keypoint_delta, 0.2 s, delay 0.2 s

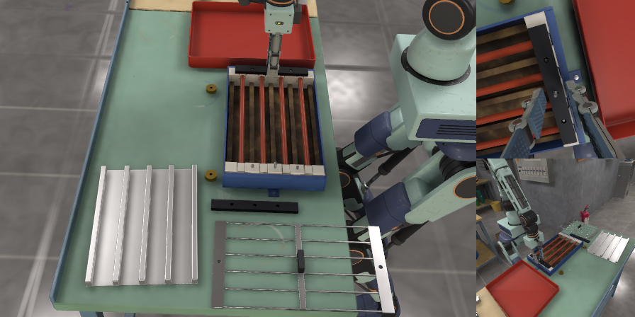R 121 877 1085, 0 100 -1, 1 1 100, 32. Base. Camera 941, 3 75 66, 100 -4 0

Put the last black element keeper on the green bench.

R500500500500500519500500481 B500500500
